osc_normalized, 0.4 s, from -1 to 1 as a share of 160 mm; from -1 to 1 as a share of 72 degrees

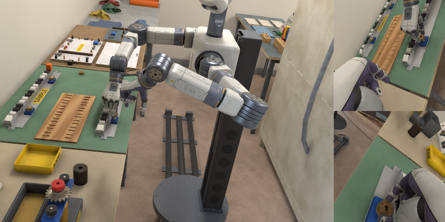R 459 175 41, 0 0 -100, 8 100 0, 13, tips 15 27 124, 15 64 125, 7 45 62, -10 42 56, -22 42 51. L 358 441 225, 0 0 -100, -77 64 0, 41, tips 15 -8 125, 15 -86 126, 6 -43 75, -10 -41 66, -21 -39 59. Base. Camera 301 1512 813, -5 -88 -48, -99 -1 12

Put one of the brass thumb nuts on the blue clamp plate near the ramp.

[0.000, -0.001, -0.043, 0.000, 0.000, 0.000, 1.00, -0.007, -0.100, 0.024, -0.012, 0.080, 0.026, 0.000, 0.000, 0.000, 0.000, 0.000, 0.000, 0.000, 0.000, 0.000, 0.000, 0.000, 0.000, 0.000, 0.000, 0.000, 0.13, 0.000, 0.000, 0.000, 0.000, 0.000, 0.000, 0.000, 0.000, 0.000, 0.000, 0.000, 0.000, 0.000, 0.000, 0.000, 0.000, 0.000, 0.000]
